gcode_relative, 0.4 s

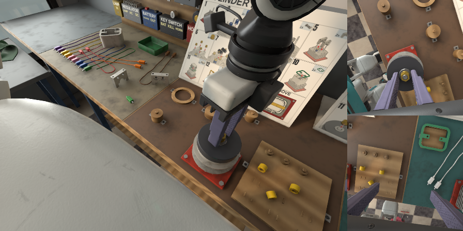R 362 -202 992, 0 0 -100, 0 -100 0, 128. L 338 79 966, 0 0 -100, 97 -24 0, 31. Base. Camera 130 47 1253, 50 39 -77, 61 -79 0

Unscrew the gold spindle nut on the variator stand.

T2 G91 G1 X-0.1 Y0.2 Z0.0 A0.0 B0.0 C-43.8 S31.1
